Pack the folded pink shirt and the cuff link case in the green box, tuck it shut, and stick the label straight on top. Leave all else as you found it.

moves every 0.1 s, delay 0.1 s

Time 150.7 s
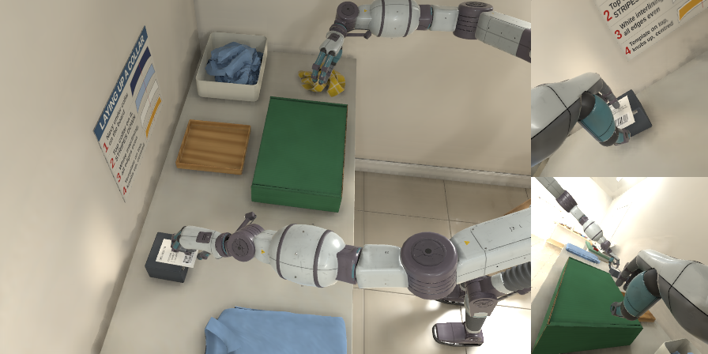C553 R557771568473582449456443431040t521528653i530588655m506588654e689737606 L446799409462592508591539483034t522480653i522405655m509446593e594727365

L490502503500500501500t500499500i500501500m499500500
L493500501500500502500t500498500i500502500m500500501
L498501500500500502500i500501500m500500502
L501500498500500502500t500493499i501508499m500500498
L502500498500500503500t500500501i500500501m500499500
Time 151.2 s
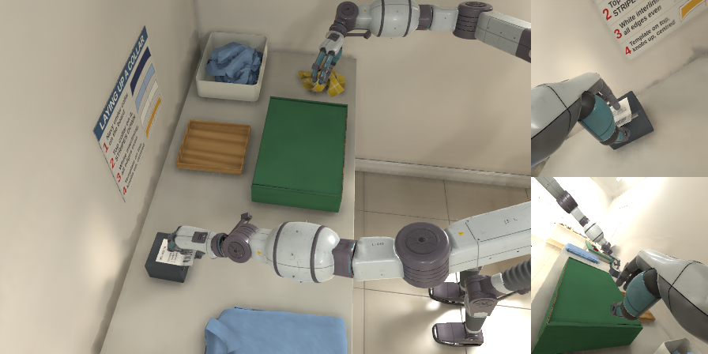C553 R557772569473582449456443431040t521528653i530588655m506588654e689737606 L444800410460591508589541483027t522475653i522411654m509446593e593728370

L503499498501499504500t500498501i500501501m500500501
L504499500501500504500t500497501i500502501
L503497500501500503500t500495500i501506500m500500501
L503498499501500503500t500494500i501507500
L503498499500500503500t500494500i501506500
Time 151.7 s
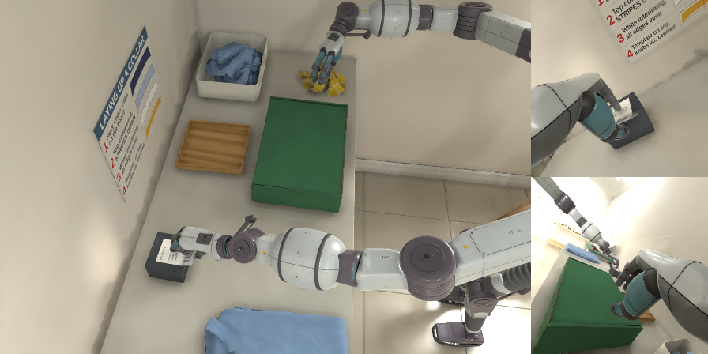C553 R557771568473582449456443431040t521528653i530588655m506588654e689737606 L445799410454589509587546484019t522470654i523416655m509446593e596732363

L503499499500500503500t500495500i500506500
L502498499501500503500t499495500i500506500
L502499499501500503500t499495500i500505500
L502499499t500498500i501505500
L502499500500500502500t501495498i501505498m500500499
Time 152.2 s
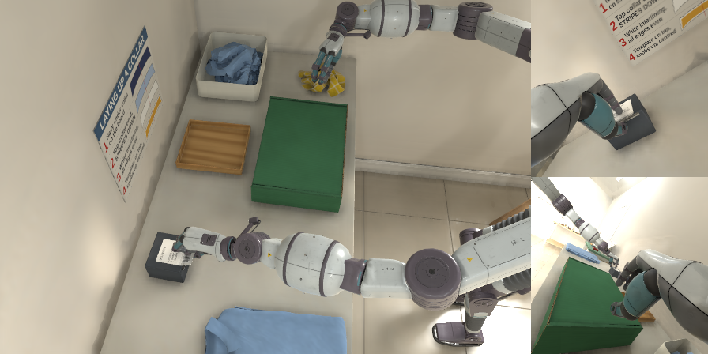C553 R557772568473582449456443431040t521528653i530588655m506588654e689737606 L447798410451586510585550484009t521464654i524424655m509446593e599737359

L502499499500500502500t501489497i502510497m500501496
L502500499501500502500t501492498i501506498
L501498499501500502500t500497499i500501500m500500496
L501498499500500502500t500498500i500499501m500500497
L501499499500500502500t500498500
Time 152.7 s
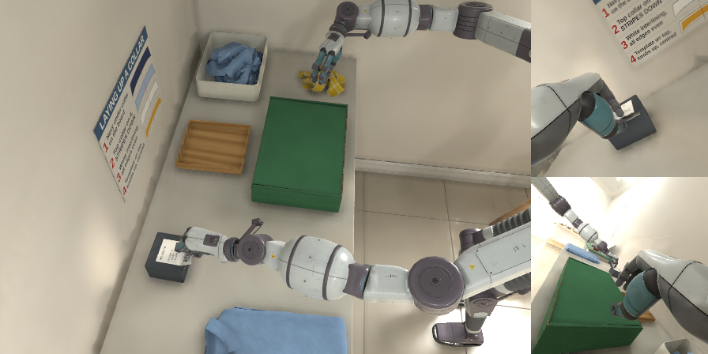C553 R557771568473582449456443431040t521528653i530588655m506588654e689737606 L447797409448585510583553484000t522458652i525431653m509446588e601740357

Lt500498500m500500499
Lt500497500i500502500
hold
L500500501t500497499i500502499
Lt500495499i500503499
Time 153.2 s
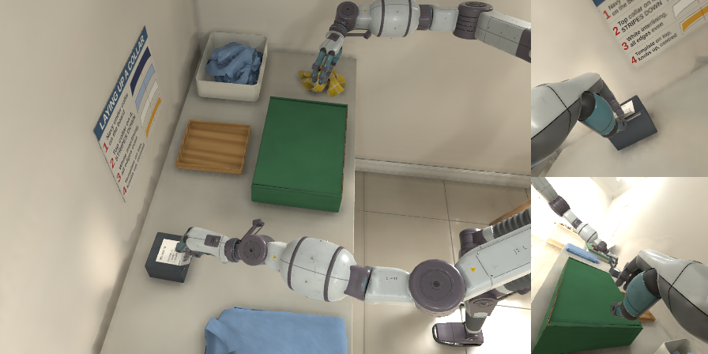C553 R557772568473582449456443431040t521528653i530588655m506588654e689737606 L448797409447584510583554484000t522456652i525433654m509446587e601741356

Lt500495499i500504499
Lt500495499i500504499m500500499
Lt500495499i501504499
L500500500t500494498i501505498m500500498
Lt500493498i501506498
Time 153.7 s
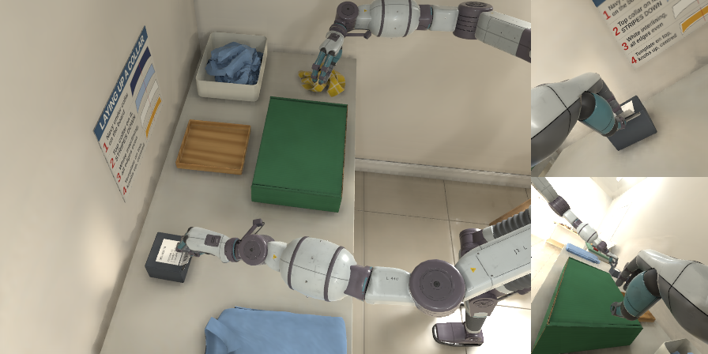C553 R557772568473582449456443431040t521528653i530588655m506588654e689737606 L448797409447584510583554484000t522453652i525435653m509446586e601741356

L500500500t501493498i501507498
Lt501492497i501508497m500500499
Lt501491497i502509496m500499499
Lt501490497i502511496m500499498
Lt501489497
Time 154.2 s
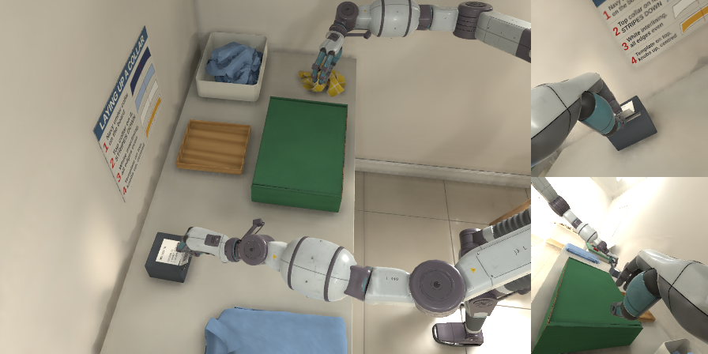C553 R557772568473582449456443431040t521528653i530588655m506588654e689737606 L448797409447584510583554484000t522452652i526435653m509445584e601741356

Lt501488496i502512495
Lt501487496i502513495m500500499
Lt501486495i502515494m500500498
L500500500t502485495
L500500499t502484494i503516493
Lt502483494i503517493m500500499
Lt502482493i503518492m500500499
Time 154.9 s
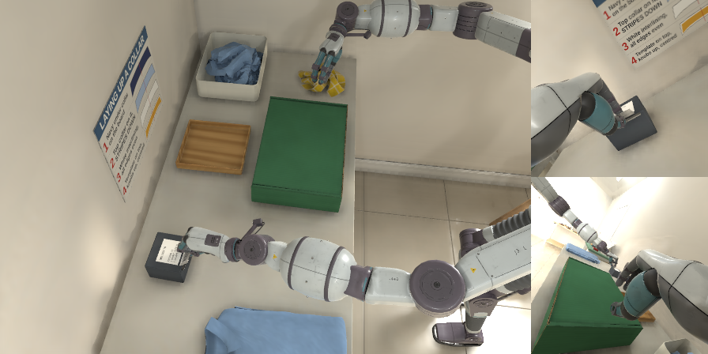C553 R557772569473582449456443431040t521528653i530588655m506588654e689737606 L448797409447584510583554484000t522451652i525436653m509445581e601741356

hold
Lt502480492i504520491m500500498
L501498500
L501495500
L502490499
L504485499
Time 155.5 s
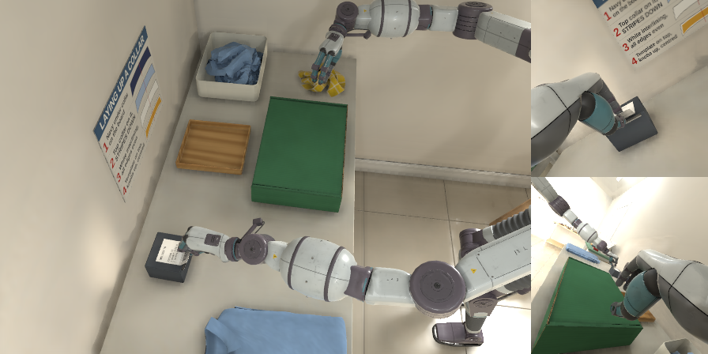C553 R556772569473582449456443431040t521528653i530588655m506588654e689737606 L448795409447584510583554484000t522451652i525436653m509445579e602741355

L506479499
L507475498501499500500e503488482
L511470498502498502500t503480492i504521490m500499499e507493477
L515465497502496504500e512500474
L519461498503494504500
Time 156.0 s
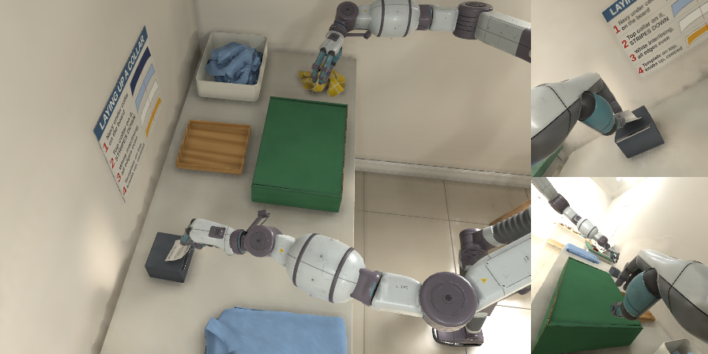C553 R556772569473582449456442431040t521528653i530588655m506588654e689737606 L453781408444582510581557488000t522451652i526437653m509444579e605738344

L520460499504494505500
L522465506503495505500
L523475513502495504500
L524484525502496502500e505508497
L526494533501497501500e503509502
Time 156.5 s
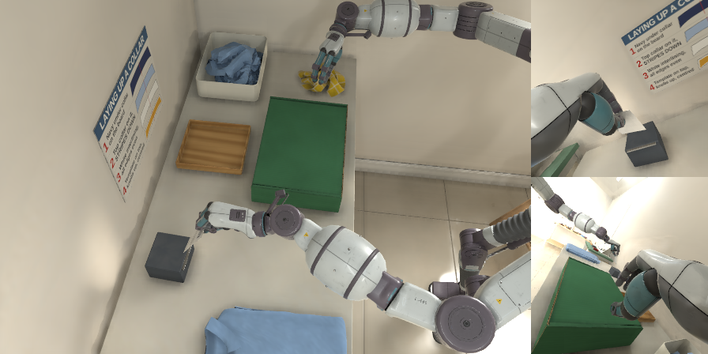C553 R557772568473582449456443431040t521528653i530588655m506588654e689737606 L465765413437577509578563499000t522451652i526437653m509444578e610741336

L528498539501498502500e501512507
L529501542e501514511
L529504543501499501500e499515515
L528503543501498501500e498514517
L529505543t504480492
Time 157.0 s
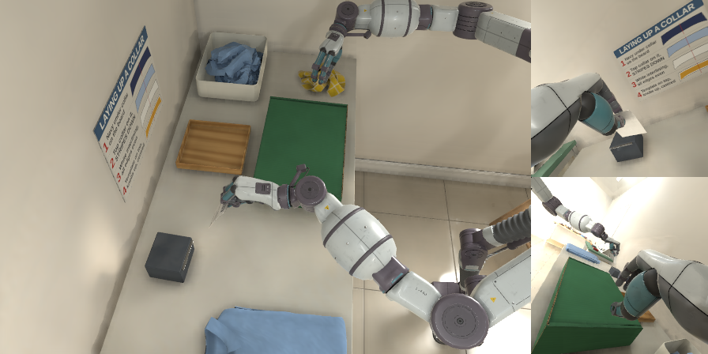C553 R557772568473582449456443431040t521528653i530588655m506588654e689737606 L480765435435575509576565503000t522451652i526437653m509444578e611748342

L529502544500499501500
L529502543500498501500e497514523
L529503542e496512524
L528502543501499501500e496512525
L529503543501499501500e497513527
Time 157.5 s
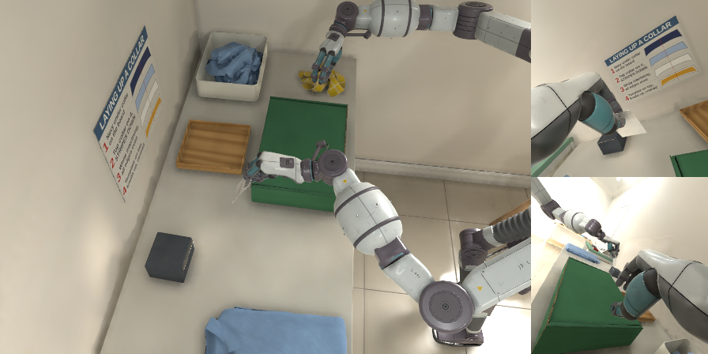C553 R557772568473582449456443431040t521528653i530588655m506588654e689737606 L496766458433574508575566505000t522451652i526437653m509444578e609756354

L529503543500498501500e497513530
L529502542500498501500e498512532
L529503542501498501500e498512533
L528502542e498512534
L529503543500499501500e499512535
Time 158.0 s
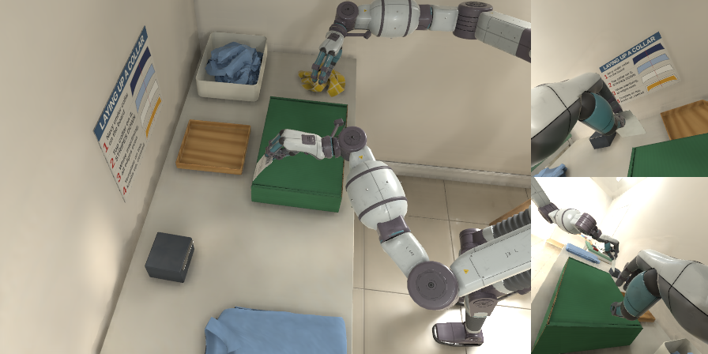C553 R557772568473582449456443431040t521528653i530588655m506588654e689737606 L511767480432573507573568508000t522451652i526437653m509444578e608763370

L529502543500498501500e500510537
L529502543501498501500e501509538
L529503543e502509538
L528503542500499501500e503508538
L527502539501498501500e504506538
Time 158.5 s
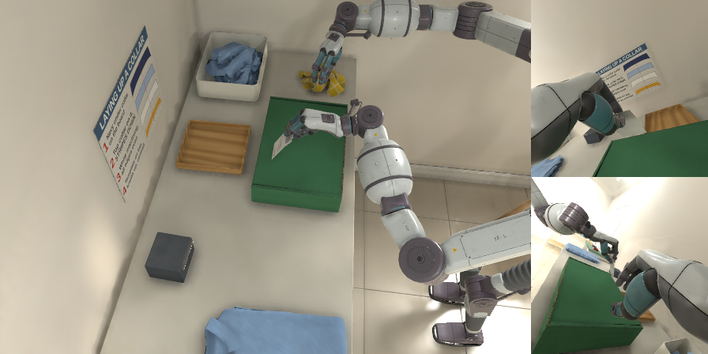C553 R557772568473582449456443431040t521528653i530588655m506588654e689737606 L528768505430571507571569511000t522451652i526437653m509444578e609768390

L523502534t505480492e504505533
L519501528500499501500e504504527
L513501519e503502519
L508501511
L503501504
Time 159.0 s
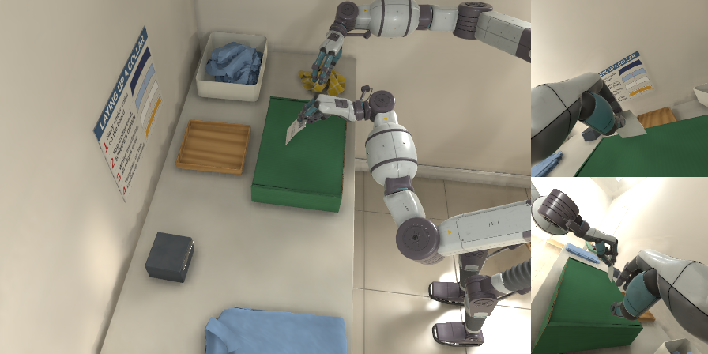C553 R557772569473582449456443431040t521528653i530588655m506588654e689737606 L536769516429570506570570513000t522451652i526437653m509444578e611769403

hold
hold
hold
R497502497502500499500 L500505501501501500500
R494504492505500497500 L499510502503503500500
